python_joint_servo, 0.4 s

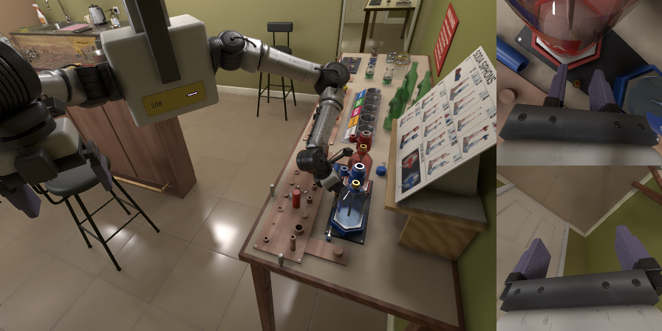R joints 121 39 -105 83 -67 97 -138, 567 -253 485, 0 0 -100, 0 100 0, 94. L joints 55 58 -90 106 31 -90 -50, 458 416 51, 21 58 -79, 94 -35 0, 33. Torso joints 454. Base. Camera 957 -108 751, -71 27 -65, 43 89 -10
right.servo_j([2.104, 0.687, -1.839, 1.456, -1.176, 1.697, -2.402])
right.gripper.move(0.094)
left.servo_j([0.960, 1.014, -1.574, 1.850, 0.548, -1.579, -0.881])
left.gripper.move(0.033)
torso.move(0.454)
base.move(0.000, 0.000, 0.000)

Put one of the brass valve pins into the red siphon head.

left.gripper.move(0.007)
